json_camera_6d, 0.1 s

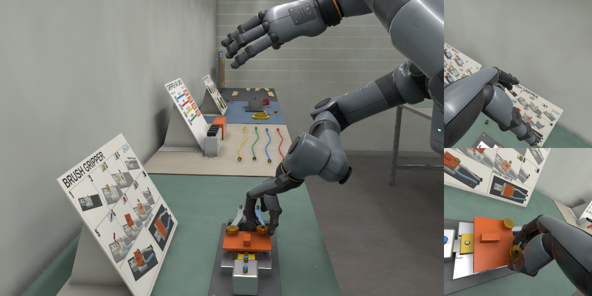R 96 185 1034, 1 97 24, -73 -16 66, 28, tips 17 24 124, 25 68 125, 6 68 124, -13 42 57. L 62 -194 828, -48 37 79, 80 -18 57, 96, tips 17 13 122, 29 -106 123, 6 -107 125, -18 -107 121. Base. Camera 505, 0 -97 -23
{"right": {"position": [0.096, 0.185, 1.034], "rotation": [-0.679, 0.184, -0.710, -0.734, -0.156, 0.661], "gripper": 0.028, "thumb": [0.017, 0.024, 0.124], "index": [0.025, 0.068, 0.125], "middle": [0.006, 0.068, 0.124], "ring": [-0.013, 0.042, 0.057]}, "left": {"position": [0.062, -0.194, 0.828], "rotation": [-0.359, -0.909, 0.210, 0.798, -0.183, 0.574], "gripper": 0.096, "thumb": [0.017, 0.013, 0.122], "index": [0.029, -0.106, 0.123], "middle": [0.006, -0.107, 0.125], "ring": [-0.018, -0.107, 0.121]}, "base": [0.000, 0.000, 0.000]}

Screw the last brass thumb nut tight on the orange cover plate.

{"right": {"position": [0.096, 0.186, 1.034], "rotation": [-0.435, 0.215, -0.874, -0.900, -0.097, 0.424], "gripper": 0.029, "thumb": [0.017, 0.023, 0.123], "index": [0.025, 0.068, 0.125], "middle": [0.006, 0.069, 0.124], "ring": [-0.014, 0.041, 0.057]}, "left": {"position": [0.062, -0.195, 0.828], "rotation": [-0.359, -0.909, 0.210, 0.798, -0.183, 0.574], "gripper": 0.096, "thumb": [0.017, 0.013, 0.122], "index": [0.029, -0.106, 0.124], "middle": [0.006, -0.107, 0.125], "ring": [-0.018, -0.107, 0.121]}, "base": [0.000, 0.000, 0.000]}
